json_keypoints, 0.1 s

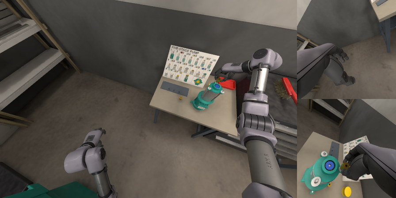R 594 -544 1057, 0 0 -100, 78 63 0, 16, tips 14 31 124, 22 63 125, 5 62 125, -11 40 62, -27 38 56. L 346 262 915, -1 6 -100, -100 2 1, 60, tips 15 -10 125, 24 -84 126, 5 -84 125, -14 -85 122, -36 -84 109. Base. Camera 225 -9 1574, 48 -7 -87, -14 -99 0
{"right": {"points": [594.5, -544.7, 1176.8, 579.9, -555.8, 1056.8, 608.3, -533.1, 1056.8], "thumb": [13.9, 31.4, 123.7], "index": [21.9, 63.2, 124.6], "middle": [5.0, 62.2, 124.6], "ring": [-11.4, 40.0, 62.1], "little": [-27.1, 37.6, 56.3]}, "left": {"points": [347.5, 255.2, 1034.4, 306.2, 262.7, 915.1, 385.6, 261.1, 914.0], "thumb": [15.2, -9.7, 124.7], "index": [23.9, -84.2, 125.8], "middle": [5.0, -84.2, 125.1], "ring": [-14.2, -84.8, 121.6], "little": [-35.9, -84.3, 109.4]}, "base": [0.0, 0.0, 0.000]}

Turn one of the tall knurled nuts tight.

{"right": {"points": [594.9, -543.6, 1176.3, 584.5, -546.5, 1056.3, 604.6, -540.3, 1056.2], "thumb": [19.5, 66.1, 107.2], "index": [20.4, 45.4, 118.1], "middle": [5.0, 45.0, 116.2], "ring": [-11.4, 39.9, 59.1], "little": [-27.1, 37.6, 54.9]}, "left": {"points": [347.8, 255.3, 1034.4, 306.4, 262.8, 915.2, 386.1, 261.2, 914.1], "thumb": [15.3, -9.4, 124.7], "index": [23.6, -84.4, 125.8], "ring": [-14.4, -84.6, 121.6], "little": [-35.5, -84.4, 109.4]}, "base": [0.2, 0.0, 0.000]}
